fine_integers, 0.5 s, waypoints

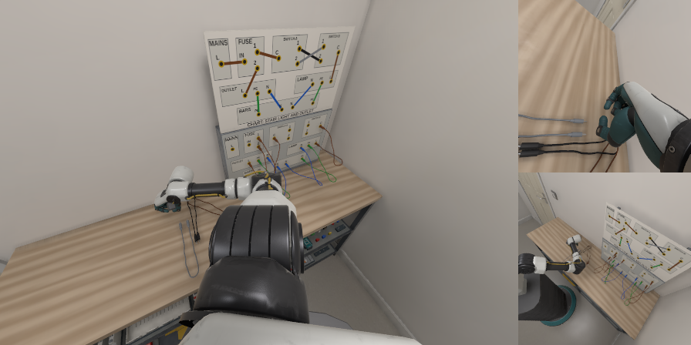R 424 -484 112, 0 -6 -100, 99 16 -1, 6, tips 17 32 106, 18 62 108, 6 43 74, -10 40 66, -21 39 60. Base. Head -84 43. Camera -1 -89 750, 8 -73 -68, -99 -10 0
42369,-48401,11227,20120,23602,-765,561,1725,3192,10638,1809,6167,10781,634,4339,7400,-996,4023,6594,-2128,3941,5952,0,0,0,-14662,7436

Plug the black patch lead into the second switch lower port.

36333,-49790,5160,12429,27379,-1435,576,1717,3176,10664,1764,6172,10800,624,4332,7338,-999,4025,6588,-2095,3894,5928,-2,-4,1,-14660,7436
